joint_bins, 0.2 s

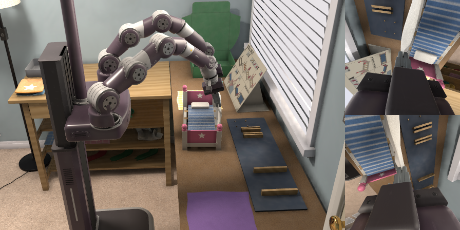R joints -31 60 -9 75 -15 41 -42, 572 74 981, 28 -3 -96, 95 -10 28, 2. L joints 6 41 17 75 0 31 -103, 598 247 979, 27 3 -96, -96 11 -27, 2. Torso joints 757. Base. Camera 241 -1549 1876, 6 86 -50, 100 -8 -2

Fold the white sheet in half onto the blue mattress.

128 128 128 128 128 128 128 4 128 128 128 128 128 128 128 2 128 128 128 128
